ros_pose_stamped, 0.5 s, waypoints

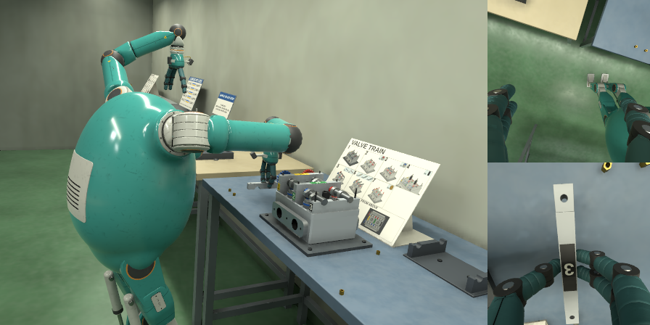R 511 -34 928, 1 0 -100, 34 94 0, 13, tips 0 -15 144, 12 14 146, -12 15 146. L 337 430 1256, 0 0 -100, 0 -100 0, 126, tips 0 75 145, 12 -74 147, -12 -74 147. Base. Camera -558 -1203 1400, 61 76 -24, 79 -61 7
right_pose: {position: {x: 0.5111, y: -0.0340, z: 0.9276}, orientation: {x: 0.174, y: 0.985, z: -0.001, w: 0.003}}
right_gripper: {position: 0.0127}
right_thumb: {thumb_x: 0.0000, thumb_y: -0.0153, thumb_z: 0.1444}
right_index: {index_x: 0.0115, index_y: 0.0144, index_z: 0.1464}
right_middle: {middle_x: -0.0115, middle_y: 0.0146, middle_z: 0.1463}
left_pose: {position: {x: 0.3372, y: 0.4297, z: 1.2555}, orientation: {x: 1.000, y: 0.000, z: 0.002, w: 0.001}}
left_gripper: {position: 0.1261}
left_thumb: {thumb_x: 0.0000, thumb_y: 0.0751, thumb_z: 0.1454}
left_index: {index_x: 0.0115, index_y: -0.0741, index_z: 0.1465}
left_middle: {middle_x: -0.0115, middle_y: -0.0741, middle_z: 0.1465}
base: {forward: 0.0000, left: 0.0000, turn_left: 0.000}

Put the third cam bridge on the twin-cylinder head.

right_pose: {position: {x: 0.4853, y: -0.1372, z: 1.0425}, orientation: {x: 0.156, y: 0.988, z: -0.002, w: 0.001}}
right_gripper: {position: 0.0005}
right_thumb: {thumb_x: 0.0000, thumb_y: -0.0007, thumb_z: 0.1386}
right_index: {index_x: 0.0115, index_y: 0.0027, index_z: 0.1422}
right_middle: {middle_x: -0.0115, middle_y: 0.0029, middle_z: 0.1415}
left_pose: {position: {x: 0.3371, y: 0.4295, z: 1.2554}, orientation: {x: 1.000, y: 0.000, z: 0.001, w: 0.001}}
base: {forward: 0.0001, left: 0.0001, turn_left: 0.000}
